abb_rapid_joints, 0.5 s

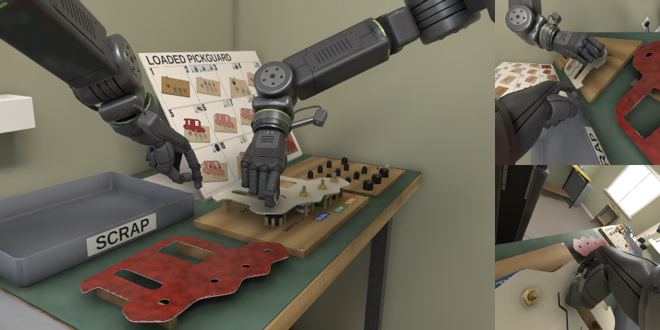R joints 69 11 -105 65 123 -60 -94, 435 43 28, -4 3 -100, -66 75 5, 12, tips 14 22 90, 14 56 91, 5 37 62, -8 34 55, -18 33 49. L joints 71 55 -103 97 98 -30 -48, 496 191 65, 13 3 -99, -27 96 0, 0, tips 28 -66 80, 24 -92 102, 5 -33 54, -8 -32 50, -19 -32 46. Torso joints 849. Base. Camera -68 461 273, 78 -57 -26, -59 -81 1
T_ROB_R: MoveAbsJ [69.1,10.5,-105.0,64.6,122.7,-59.8,-93.7], vmax, fine, tool0;
T_ROB_R: g_MoveTo 11.9;
T_ROB_R: Set_thumb [14.2,22.0,89.9];
T_ROB_R: Set_index [14.4,56.5,90.6];
T_ROB_R: Set_middle [5.3,36.6,61.7];
T_ROB_R: Set_ring [-8.1,33.7,54.7];
T_ROB_R: Set_little [-18.2,33.2,49.4];
T_ROB_L: MoveAbsJ [71.5,55.3,-102.6,96.6,97.6,-29.6,-47.5], vmax, fine, tool0;
T_ROB_L: g_MoveTo 0.0;
T_ROB_L: Set_thumb [27.5,-65.7,79.8];
T_ROB_L: Set_index [23.9,-92.4,102.2];
T_ROB_L: Set_middle [4.6,-33.3,54.1];
T_ROB_L: Set_ring [-8.3,-31.9,49.6];
T_ROB_L: Set_little [-18.5,-32.0,45.9];
Set_torso [849.5];
Set_base [0.0,0.0,0.0];

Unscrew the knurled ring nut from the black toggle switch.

T_ROB_R: MoveAbsJ [87.6,13.5,-136.1,91.6,107.3,-3.2,-24.5], vmax, fine, tool0;
T_ROB_R: g_MoveTo 8.4;
T_ROB_R: Set_thumb [14.2,25.6,90.5];
T_ROB_R: Set_index [14.4,52.7,91.3];
T_ROB_R: Set_middle [5.3,36.6,62.7];
T_ROB_R: Set_ring [-8.2,33.7,55.7];
T_ROB_R: Set_little [-18.0,33.2,49.0];
T_ROB_L: MoveAbsJ [71.3,55.2,-102.6,96.4,97.8,-29.6,-47.9], vmax, fine, tool0;
T_ROB_L: g_MoveTo 0.3;
T_ROB_L: Set_thumb [27.5,-65.8,79.6];
T_ROB_L: Set_index [23.8,-91.5,102.4];
T_ROB_L: Set_middle [4.6,-33.3,54.0];
T_ROB_L: Set_ring [-8.4,-32.0,49.5];
T_ROB_L: Set_little [-18.4,-31.6,46.3];
